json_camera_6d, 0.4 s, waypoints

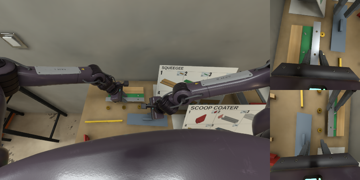R 82 115 680, -29 25 93, -10 -97 23, 38. L -63 55 738, 42 45 79, -1 87 -49, 27. Base. Head -8 60. Camera 1584, 0 -50 -87
{"right": {"position": [0.082, 0.115, 0.680], "rotation": [-0.953, 0.023, -0.301, -0.096, -0.968, 0.230], "gripper": 0.038}, "left": {"position": [-0.063, 0.055, 0.738], "rotation": [0.907, -0.198, -0.372, -0.010, 0.872, -0.490], "gripper": 0.027}, "base": [0.000, 0.000, 0.000], "head": [-0.142, 1.048]}

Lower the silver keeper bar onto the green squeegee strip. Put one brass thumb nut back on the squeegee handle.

{"right": {"position": [0.082, 0.115, 0.680], "rotation": [-0.953, 0.023, -0.302, -0.096, -0.968, 0.230], "gripper": 0.038}, "left": {"position": [-0.062, 0.033, 0.761], "rotation": [0.907, -0.206, -0.367, -0.002, 0.870, -0.492], "gripper": 0.015}, "base": [0.000, 0.000, 0.000], "head": [-0.144, 1.047]}
